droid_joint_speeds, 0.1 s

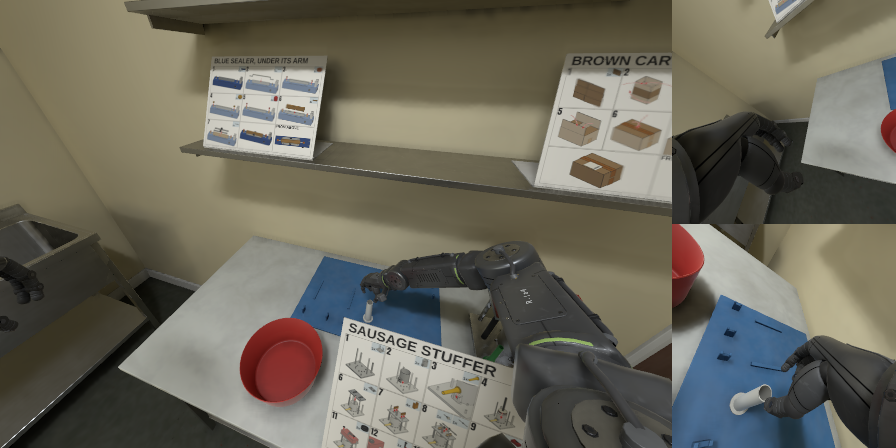R joints 71 55 -116 70 91 -10 3, 561 -376 146, 0 0 -100, 96 27 0, 25, tips 13 13 105, 13 66 105, 5 37 62, -8 34 55, -18 32 50. L joints 115 69 -93 119 79 -80 51, 492 269 552, -1 0 -100, -100 0 1, 36, tips 13 -15 104, 20 -64 106, 5 -64 105, -8 -34 55, -18 -33 50. Torso joints 938. Base. Head -25 35. Camera 134 -38 826, 74 -35 -57, -43 -90 0

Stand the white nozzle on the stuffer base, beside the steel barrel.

[-0.55, -0.17, 0.54, -0.40, 0.53, 0.00, -0.81, 0.69, 0.000, 0.000, 0.000, 0.000, 0.000, 0.000, 0.000, 0.000, 0.000, 0.000, 0.000, 0.000, 0.000, 0.000, 0.000, 0.00, 0.00, 0.00, 0.00, 0.00, 0.00, 0.00, 0.55, 0.000, 0.000, 0.000, 0.000, 0.000, 0.000, 0.000, 0.000, 0.000, 0.000, 0.000, 0.000, 0.000, 0.000, 0.000, 0.001, 0.000, 0.000, 0.00, 0.00, 0.00]
